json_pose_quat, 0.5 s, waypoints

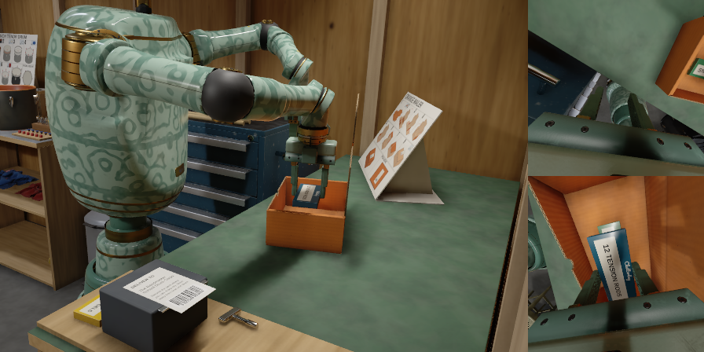R 493 -68 101, 0 0 -100, 100 -1 0, 54. L 417 220 147, 0 0 -100, 1 -100 0, 44. Base. Camera 580 -1103 450, -18 94 -29, 98 19 3
{"right": {"position": [0.493, -0.068, 0.101], "rotation": [0.001, -0.709, -0.705, 0.002], "gripper": 0.054}, "left": {"position": [0.417, 0.220, 0.147], "rotation": [0.001, 1.000, 0.007, 0.000], "gripper": 0.044}, "base": [0.000, 0.000, 0.000]}

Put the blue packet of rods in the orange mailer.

{"right": {"position": [0.493, -0.069, 0.031], "rotation": [-0.003, -0.709, -0.705, 0.002], "gripper": 0.067}}
